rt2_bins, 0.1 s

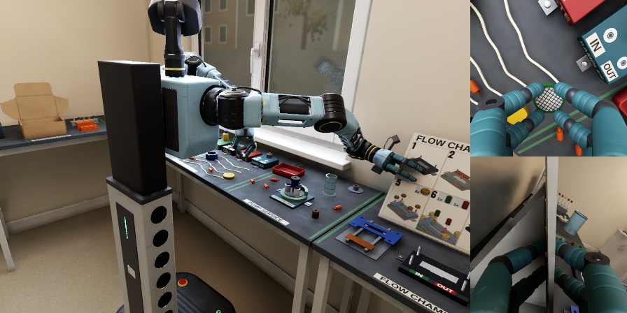R 485 -652 156, -23 -96 -15, -86 12 50, 0, tips 19 -6 130, 19 6 131, -19 6 130, -19 -6 130. L 403 -11 85, 0 0 -100, 72 -70 0, 10, tips 19 13 130, 19 -13 130, -19 -12 130, -19 13 130. Base. Camera -519 -757 505, 71 61 -35, 66 -75 3

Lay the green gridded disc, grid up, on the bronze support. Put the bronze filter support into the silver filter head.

0 127 128 128 127 128 125 254 128 128 128 128 128 128 128 128 128 128 128 128 128 128 128 128 128 128 255 128 128 128 128 128 128 128 128 128 128 128 128 128 128 128
